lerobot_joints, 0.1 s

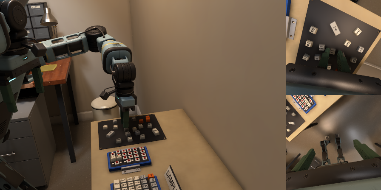R joints 150 32 -81 118 -56 98 -89, 351 -101 282, 0 0 -100, 0 -100 0, 110. L joints 132 43 -111 102 -79 75 -92, 507 211 35, -7 -6 -100, -54 84 -1, 23. Torso joints 350. Base. Camera 802 -652 546, -22 89 -40, 98 21 -6
{"right_j1.pos": 150.4, "right_j2.pos": 32.0, "right_j3.pos": -81.1, "right_j4.pos": 118.4, "right_j5.pos": -56.2, "right_j6.pos": 98.4, "right_j7.pos": -89.0, "right_grip.pos": 100, "left_j1.pos": 132.0, "left_j2.pos": 42.7, "left_j3.pos": -111.0, "left_j4.pos": 101.7, "left_j5.pos": -79.0, "left_j6.pos": 74.6, "left_j7.pos": -92.2, "left_grip.pos": 20, "t1.pos": 349.8, "forward.pos": 0.0, "left.pos": 0.0, "turn_left.pos": 0.0}

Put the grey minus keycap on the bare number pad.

{"right_j1.pos": 150.3, "right_j2.pos": 31.9, "right_j3.pos": -81.1, "right_j4.pos": 118.4, "right_j5.pos": -56.2, "right_j6.pos": 98.4, "right_j7.pos": -89.0, "right_grip.pos": 100, "left_j1.pos": 131.8, "left_j2.pos": 42.6, "left_j3.pos": -111.1, "left_j4.pos": 101.6, "left_j5.pos": -79.1, "left_j6.pos": 74.4, "left_j7.pos": -92.2, "left_grip.pos": 20, "t1.pos": 349.8, "forward.pos": 0.2, "left.pos": -0.1, "turn_left.pos": 0.0}
